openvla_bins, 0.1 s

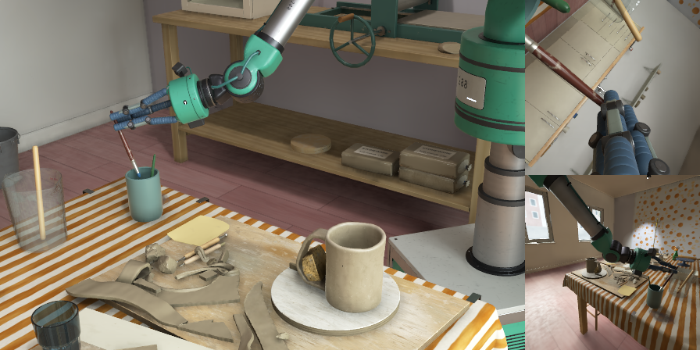R -323 -122 1518, -95 28 12, -5 26 -97, 13. Camera 717, -3 -91 -41

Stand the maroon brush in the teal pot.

133 142 132 128 128 128 1
